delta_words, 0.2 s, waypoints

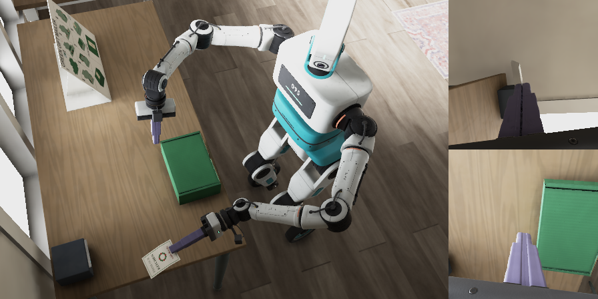R -170 1302 845, -4 97 -23, 96 10 25, 0. L -84 1345 456, -86 17 -48, -15 -99 -8, 0. Base. Camera 1514, 5 85 53, 100 -6 0

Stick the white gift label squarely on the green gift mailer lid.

R left 2 down 1 away 1 cw 1 L left 1 down 1 away 1 tipaway 0 close 1 B459499526
